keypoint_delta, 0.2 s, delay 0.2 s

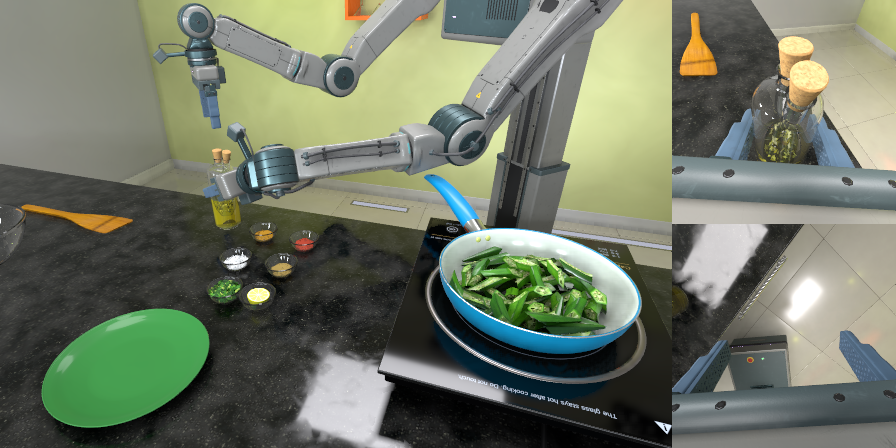R -306 247 1002, 0 100 0, -41 0 91, 110. L -246 345 802, -66 42 62, 68 0 73, 53. Camera 431, -1 48 88, 100 2 0

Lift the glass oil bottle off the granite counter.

R500500500 L501492500493500493506499508
